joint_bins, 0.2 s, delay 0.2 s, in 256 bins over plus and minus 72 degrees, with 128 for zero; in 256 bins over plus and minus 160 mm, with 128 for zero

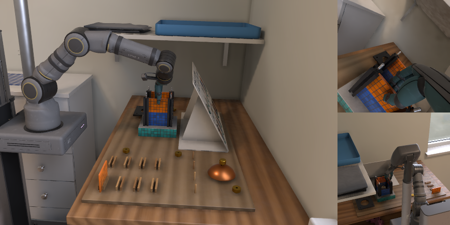R joints 14 38 17 70 29 82 -104, 514 86 963, -4 4 -100, -15 99 4, 8, tips 13 27 105, 20 49 105, 5 47 106. Torso joints 495. Base. Camera 630 -1106 1344, -6 94 -34, 100 7 3

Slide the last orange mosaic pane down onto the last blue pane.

128 128 128 128 128 128 128 53 128 128 128 128 128 128 128 128 128 128 128 128 128
